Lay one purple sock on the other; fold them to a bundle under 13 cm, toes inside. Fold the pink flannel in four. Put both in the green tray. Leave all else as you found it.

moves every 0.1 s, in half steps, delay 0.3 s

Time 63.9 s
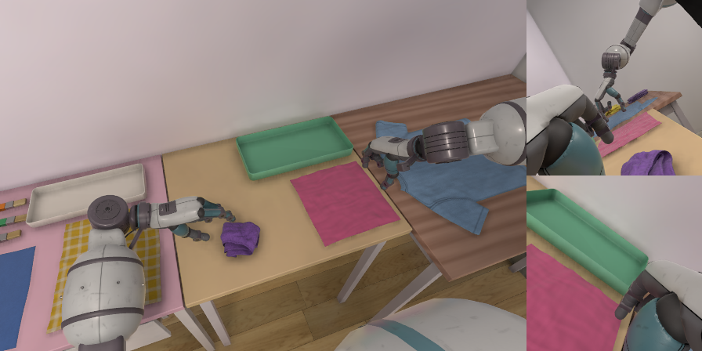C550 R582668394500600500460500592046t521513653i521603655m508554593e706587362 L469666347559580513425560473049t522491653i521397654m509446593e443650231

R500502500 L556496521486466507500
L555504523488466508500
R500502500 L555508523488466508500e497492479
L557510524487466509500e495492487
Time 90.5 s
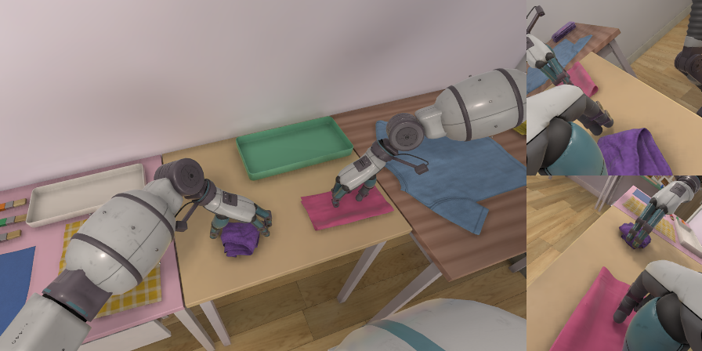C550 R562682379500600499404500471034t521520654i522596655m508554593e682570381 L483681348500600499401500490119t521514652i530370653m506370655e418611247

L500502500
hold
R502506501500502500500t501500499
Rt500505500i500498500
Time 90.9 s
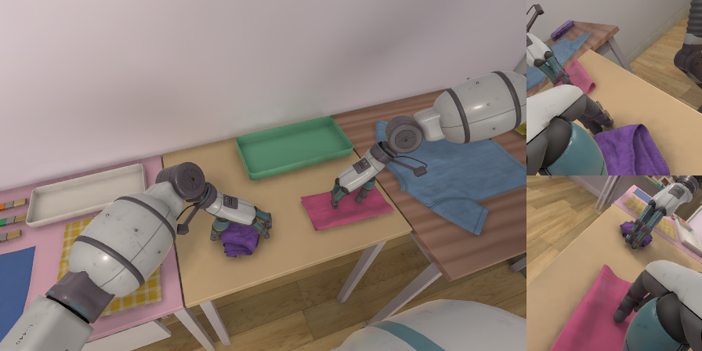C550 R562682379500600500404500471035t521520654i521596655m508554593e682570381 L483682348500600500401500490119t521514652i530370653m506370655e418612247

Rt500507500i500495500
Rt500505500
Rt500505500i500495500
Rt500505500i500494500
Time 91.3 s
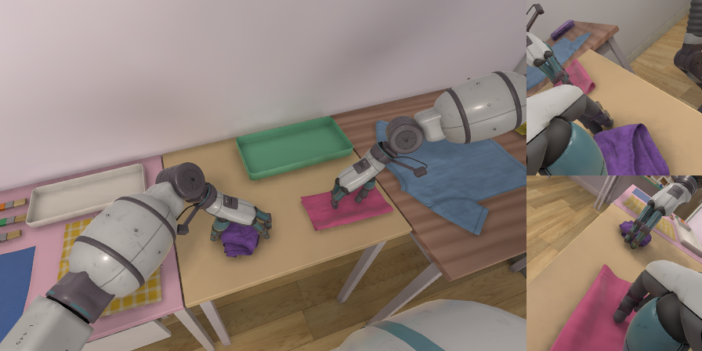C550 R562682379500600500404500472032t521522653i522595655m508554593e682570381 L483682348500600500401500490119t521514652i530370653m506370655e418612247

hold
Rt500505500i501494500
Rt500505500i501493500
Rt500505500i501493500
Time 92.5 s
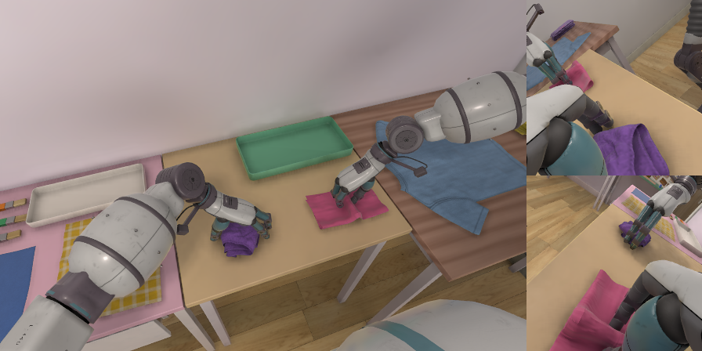C550 R562682379500600500404500472008t521537653i524577655m508554593e682570381 L483682348500600500401500490119t521514652i530370653m506370655e418612247

Rt500505500i501492500
Rt500505500
Rt500505500i501491499
Rt500505500i501491498
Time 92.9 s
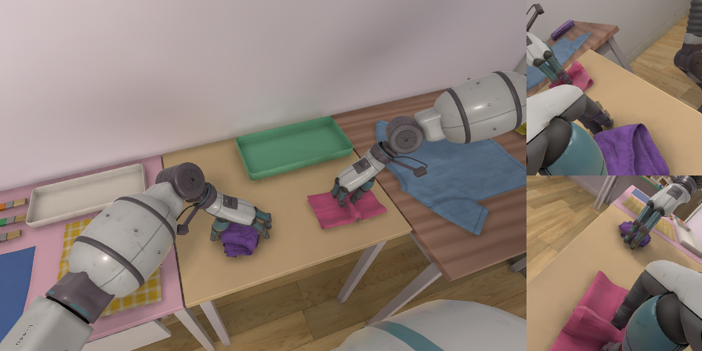C550 R561682379499600500404499472001t522542653i524572656m508554593e682570381 L483682348500600500401500490119t521514652i530370653m506370655e418612247

Rt500506500
Rt500504499i501494498
Rt500508497i502489497m500500498
Rt501512496i503484495m500499496
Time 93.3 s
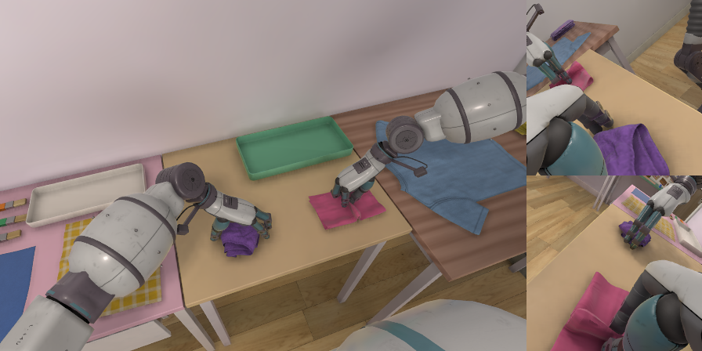C550 R562682379500600500404500472000t522546654i525567656m508554593e682570381 L483682348500600500401500490119t521514652i530370653m506370655e418612247

R502506501t501513496
Rm500500496
Ri502485495m500500496
Rm500500496
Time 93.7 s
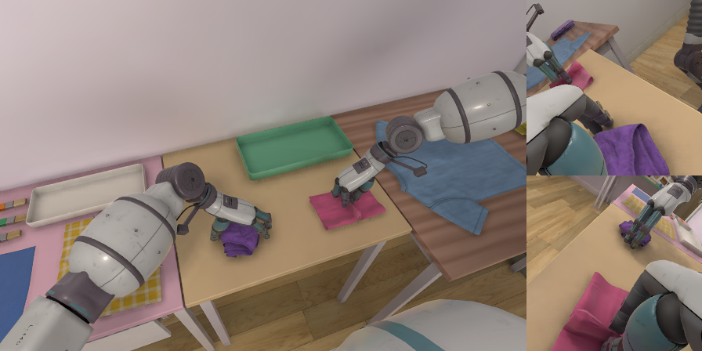C550 R562682379500600500404500472000t522545654i525566656m508553589e682570381 L483682348500600500401500490119t521514652i530370653m506370655e418612247

Rm501500496
Rm501500496
Rm500500496
R503494499t500515495i502484494m500500497 Lt500491502i500507502m500503500
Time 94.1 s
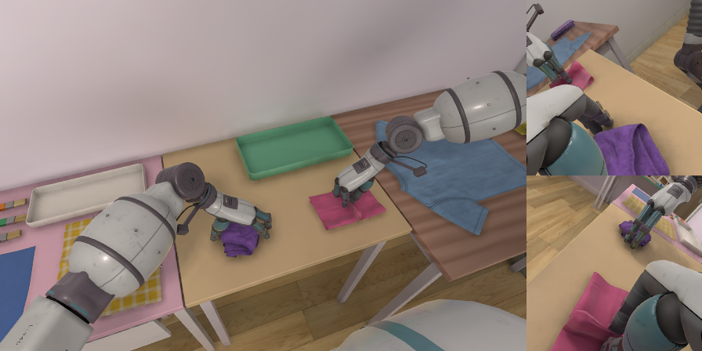C550 R562682379500600500404500472000t522545654i525566655m509554584e682570381 L483682348500600500401500490119t521514652i530370653m506370655e418612247

R504470500t501516495m500501498 Lt500489502i500509502m500505500
R502438501m500501498 Li500508501
R499410502m500502498e526458488 Lt500494500i500504500m500505500
R498398504e521450488 Lt500496500i500503500m500505500
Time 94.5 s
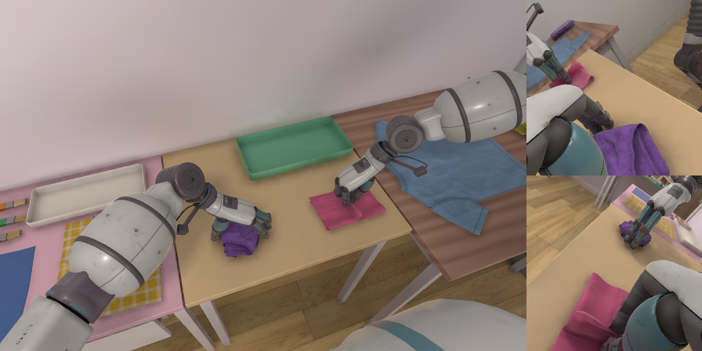C550 R562681379500600500404500472000t522545654i525566655m509554581e682570381 L483682348500600500401500490116t521510653i530374654m506372655e418612247

R496396509500498500500e517454488 Lt500496500i500504500m500505500
R490404517e510460492 Lt500495500m500505500
R485418524e499468497 Li500503500m500505500
R483432527e493474501 Lt500496500i500503500m500505500
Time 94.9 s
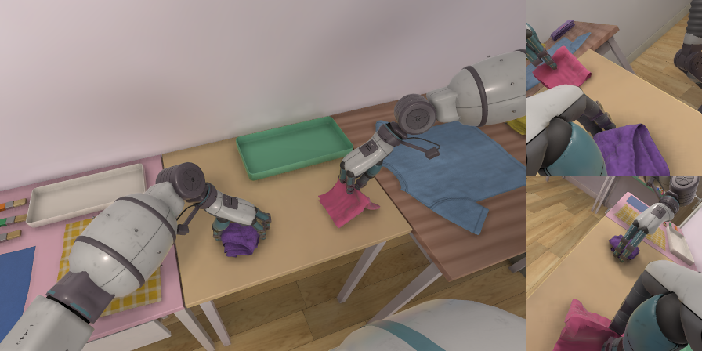C550 R562663380500600500404500472000t522545654i525566655m509556578e687562378 L483682348500600500401500490101t521501653i530381655m506378655e418612247

R483442527 Lt500496500i500503500m500505500
R486462522 Lt500496500i500503500m500505500
R492482512 Lt500496500i500503500m500505500
Lt500496500i500503500m500505500
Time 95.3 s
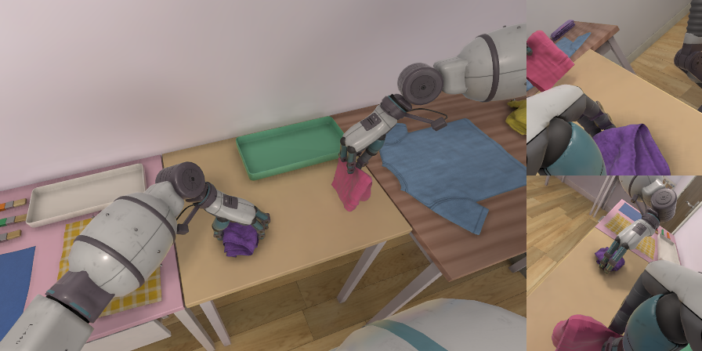C550 R559647384500600500404500471000t522545654i525566655m509556578e688555377 L483682348500600500401500490090t521496653i530386655m506384655e418611247

Lt500496500i500503500m500505500
R500500500 Lt500496500i500503500m500505500
Lt500496500i500503500m500505500
Li500503500m500505500
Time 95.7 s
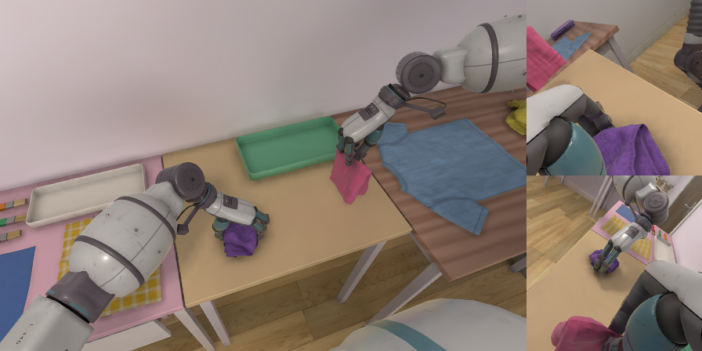C550 R558643387500600500404500471000t522545654i525566655m509556578e687554377 L483682348500600500401500490081t521491653i530389655m506390655e418612247

L500500500t500496500i500504500m500505500
Lm500505500
Lt500497500i500504500m500505500
Lt500497500i500504500m500505500
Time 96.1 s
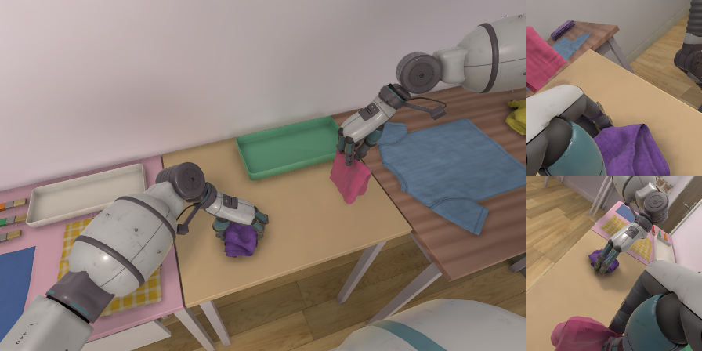C550 R558643387500600500404500471000t522545654i525566655m509556578e687554377 L483682348500600500401500490071t521487653i530394655m506397655e418611247

Lt500496500i500504500m500505500
Li500504500m500505500
Lt500496500i500505500m500505500
Lt500496500i500505500m500505500
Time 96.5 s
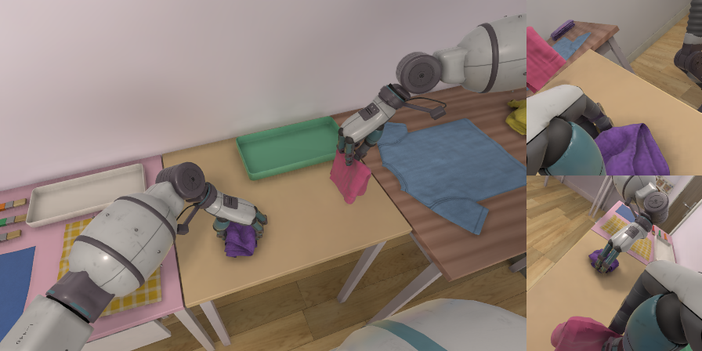C550 R558643387500600500404500471000t522545654i525566655m509556578e687554377 L483682348500600500401500490062t521483653i530398655m506403655e418611247

Lt500496500i500505500m500505500
Lt500496500i500506500m500505500
Lt500496500i500506500m500506500
Lt500496500i500506500m500506500
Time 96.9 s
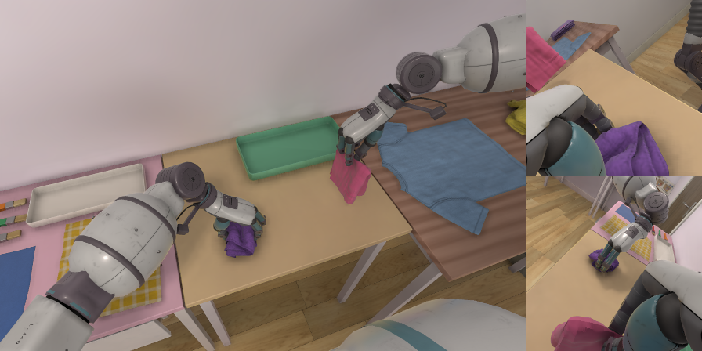C550 R558643387500600500404500471000t522545654i525566655m509556578e687554378 L483682348500600500401500490052t521479653i530404655m506409655e418611247

Lt500496500i500506500m500506500
Lt500495500i500506500m500506500
Lt500495500i500507500m500506500
Lt500495500i500507500m500506500
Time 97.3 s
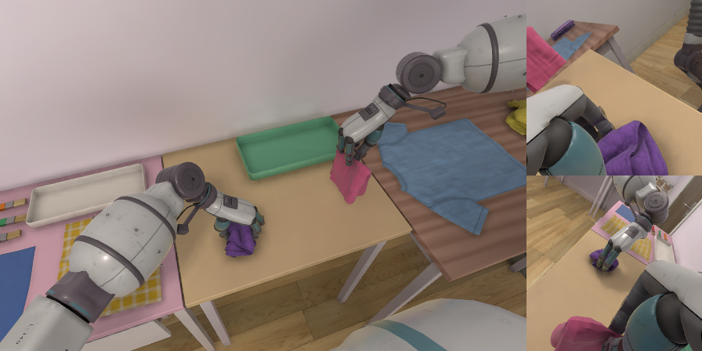C550 R558643387500600500404500471000t522545654i525566655m509556578e687554378 L483682348500600500401500490041t521475653i530411655m506416655e418611247

Lt500494500i500507500m500506500
Lt500494499i500507499m500506499
Lt500493499i500508499m500507499
Lt500493499i500507499m500506499
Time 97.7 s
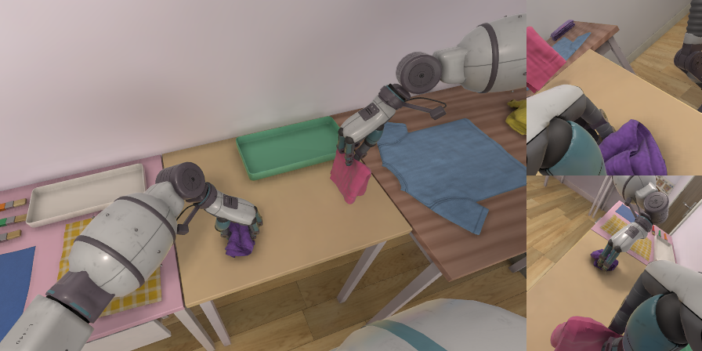C550 R558643387500600500404500471000t522545654i525566655m509556578e687554378 L483682348500600500401500490031t521472654i530418655m506422655e418611247

Lt500494500i500506500m500506500
Lt500499500i500506500m500506500
Li500507499m500507499
Li500508499m500508499
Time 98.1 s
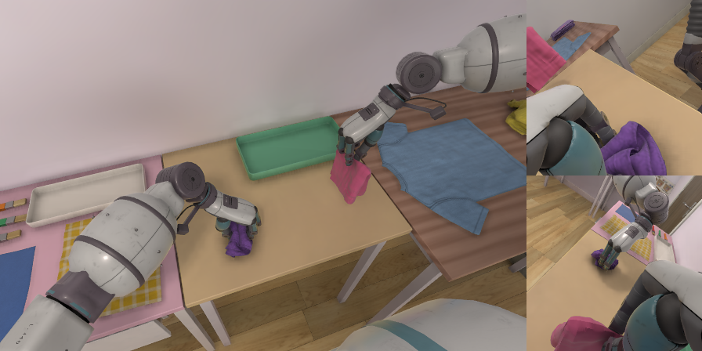C550 R558643387500600500404500471000t522545654i525566655m509556578e687554378 L483682348500600500401500490021t521468654i530425655m506428655e418611247

Li500508499m500507499
Lt500494499i500503499m500504499
Lt500488498i500505498m500504498
Lt501482497i500508497m500505497
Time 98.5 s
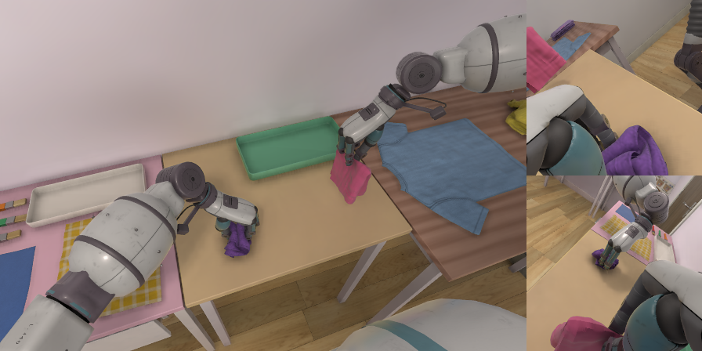C550 R558643387500600500404500471000t522545654i525566655m509556578e687554378 L483682348500600500401500490019t521472654i530430656m506434656e418611247

Lt501480496i499510497m501506497
hold
Lt501482496i499510496
Lm500507497
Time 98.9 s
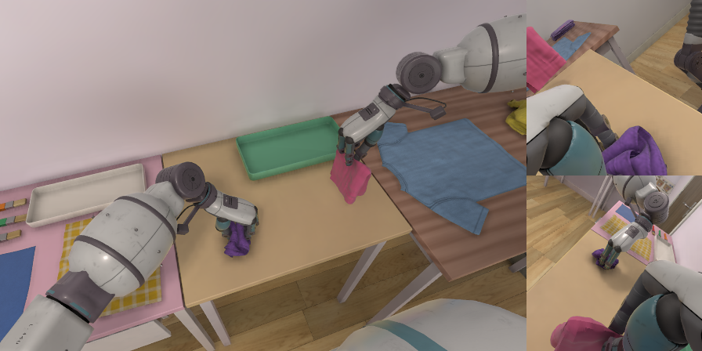C550 R558643387500600500404500471000t522545654i525566655m509556578e687554378 L483682348500600500401500490015t521468654i530431655m506434656e418611247

hold
Li500510497
hold
hold
Lt501482496
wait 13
R497500503
R478500519502500501500
R455500536504500502500e459500523
R432500557505500503500e432496533
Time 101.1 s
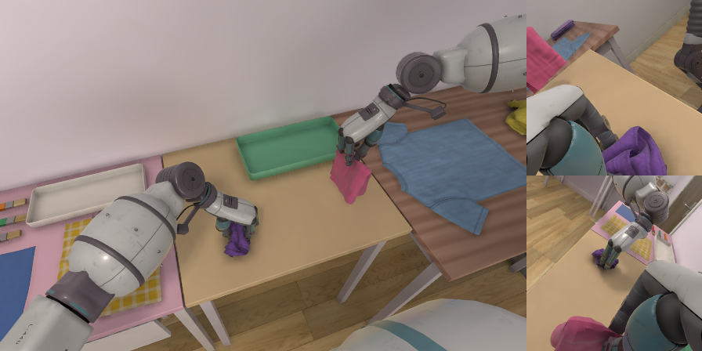C550 R558643387500600500404500471000t522545654i525566655m509556578e687554378 L483682348500600500401500490015t521468654i530431655m505435656e418611247

R418502568508500502500e420496536
R411496574510500502500e413500535
R412502572510500502500e417512532
R411500574509502504500e414512529
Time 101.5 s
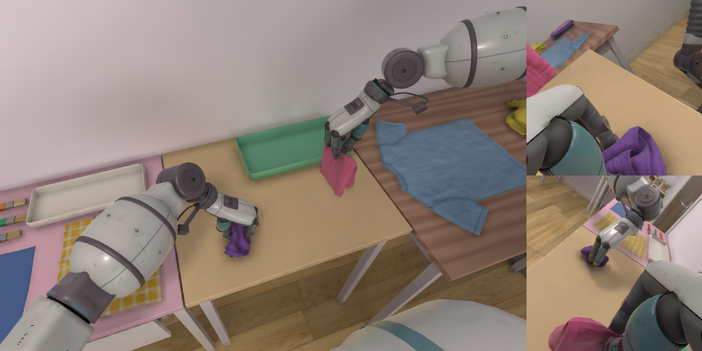C550 R548643395499600502404499471000t522545654i525566655m509556578e679554382 L483682348500600500401500490015t521468654i530431655m505435656e418612247

R410498575511500505500e414510524
R410500575511500505500e413514522
R411502574512500503500e412520519
R411502574510500502500e409522516
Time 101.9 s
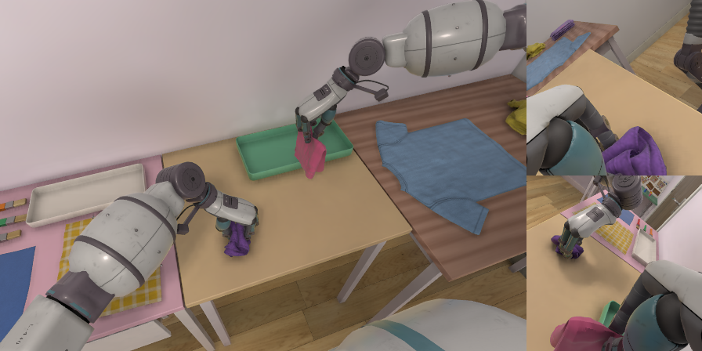C550 R530643410497600508404499471000t522545654i525566655m509556578e661555388 L483682348500600500401500490015t521468654i530431655m505435656e418612247

R416504574509500504500e409520511
R431534565507502503500
R458564553505502504500
R503590537500498509500
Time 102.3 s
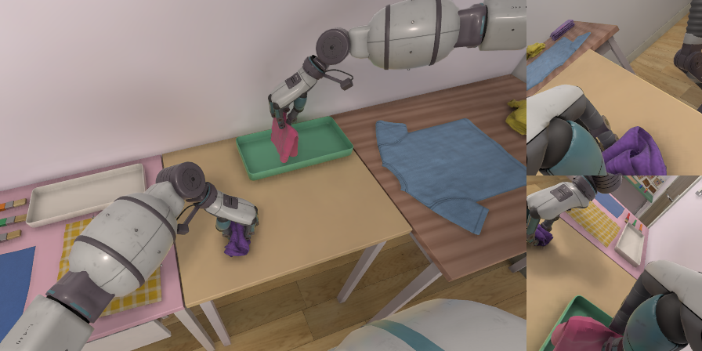C550 R511643425495599514404499470000t522545654i525566655m509556578e643559392 L483682348500600500401500490015t521468654i530431655m505435656e418612247

R548590531496496518500e549598494
R583576529490494526500e589610484
R602558532485494533500e600616473
R606550533482492534500e590614467
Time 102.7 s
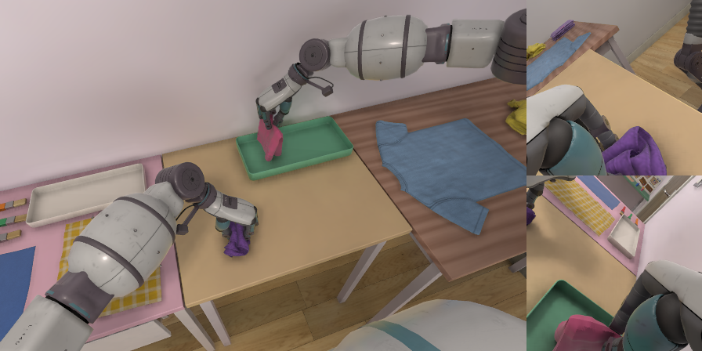C550 R505656435491599514405496470000t522545654i525566655m509556578e631570393 L482682348500600500401500490015t521468654i530431655m505435656e418612247

R603550534481492533500e568606463
R595552533481492533500e544598463
R589546532481494531500e525596461
R579542525484496526500e510586465
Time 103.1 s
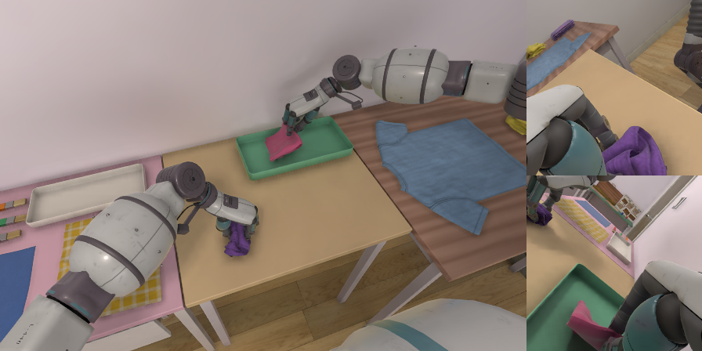C550 R524667441469595503410472467000t522545654i525566655m509556578e649592389 L483682348500600500401500490015t521468654i530431655m505435656e418612247

R568538520485496519500e496574470
R553528518490498513500e491550481
R541526512492498507500e491534487
R521512507e492516494
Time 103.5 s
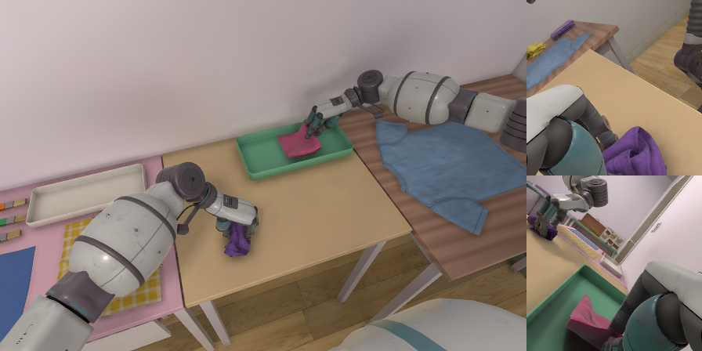C550 R541675446451587491419451468000t522545654i525566655m509556578e655611381 L483682348500600500401500490015t521468654i530431655m505435656e418612247

hold
R500500500
hold
hold
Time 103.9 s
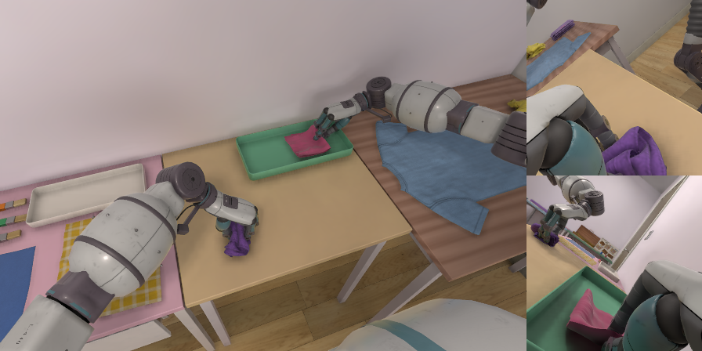C550 R548679448447583486422445470000t522545654i525566655m509556578e654619378 L483682348500600500401500490015t521468654i530431655m505435656e418612247

Rt501514495m500500501 L500478500
Rt500507497i501493497m500499504 L500452500
Rt500496499i499507500m500498509 L499432502
Rt500491500i499514500m500499508 L500430500
Rt500489500i498515499m500500508 L501436498e490472502
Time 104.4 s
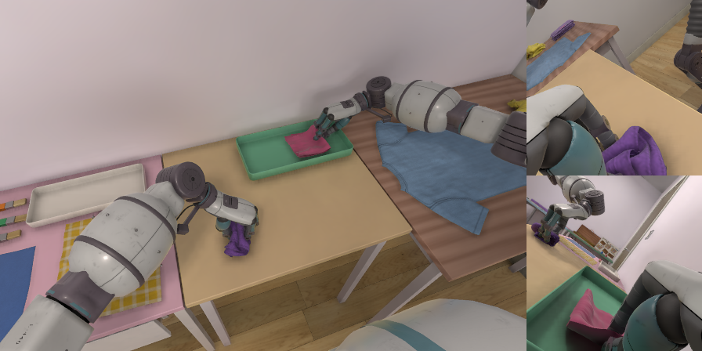C550 R548679448447584486422446470000t522545654i525566655m509556579e654619378 L483679348500600500401500490015t521468654i530432655m505435656e417610247

Rt500493500i499510499m500500507 L500448500
Rt500494501i500503500m500499504 L500470500
R500504500t500495501i500500501m499500502
Rt500494501
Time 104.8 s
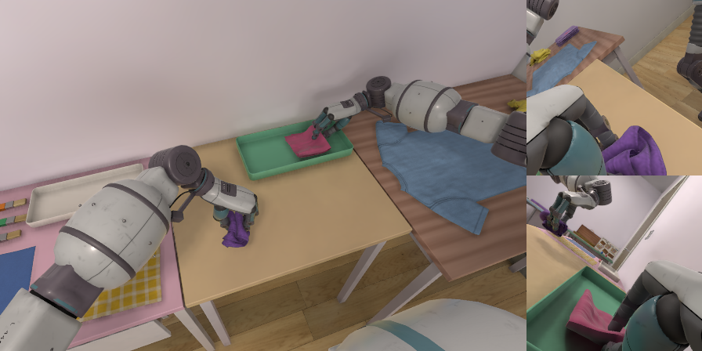C550 R548679448447584486422445470007t522539653i523579654m509554589e654619378 L483666348500600500401500489015t521468654i530432655m505435656e416605247

hold
Rt500493501
hold
Rt500493502
Rt500493502
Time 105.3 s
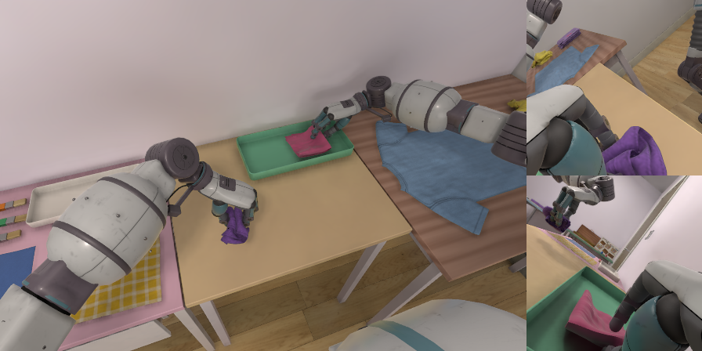C550 R547679448447584486422446470009t522537653i523581655m508554593e654619378 L483664348500600500401500490015t521468654i530432655m505435656e415605247

Rt500492502
hold
R505496503499500497500 L503500517
R515480505502500492500 L509498544500496500500
R526460505504500486500t500493501 L515496573500494500500
R535442501504500482500t500501500 L521496593500490500500
R540432490504500482500t500505499e566440506 L524496606500490500500
R539432476505500480500 L524496610502488501500e533520596
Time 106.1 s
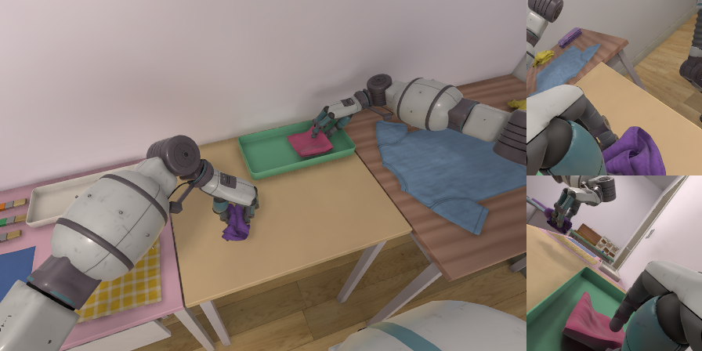C550 R549677448449585487420448470015t521531654i523581655m508554593e655617379 L483663352500600500401500489015t521468654i530432655m505435656e416606250

R537440462505500480500t500504499 L523496612502488501500e535514597
R536446450505500480500 L523494614502488501500
R539462443505500480500 L523498612502488501500
R543468440505500480500 L523496614502488501500t502481496i500510496
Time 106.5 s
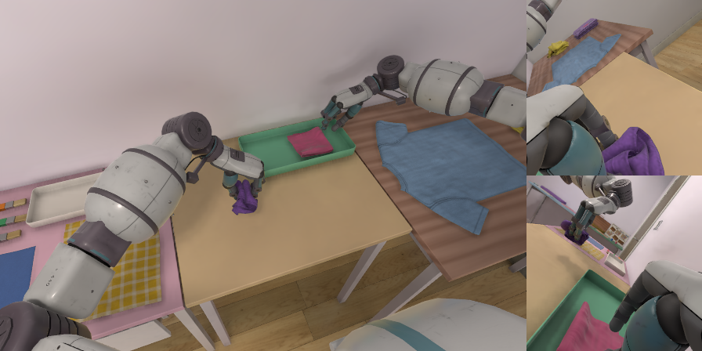C550 R558664446462592490413461468013t522534654i523581655m508554593e671603379 L488663375500600499402500481015t521468654i530432655m505435656e424613273

R547476440503500479500e562454480 L523496612502488501500m501507497
R552484440503500479500e558456478 L525498613502490501500
R553488443505500480500e555460477 L525496613502490501500
R554494441505500480500e554464474 L523498612i499510497
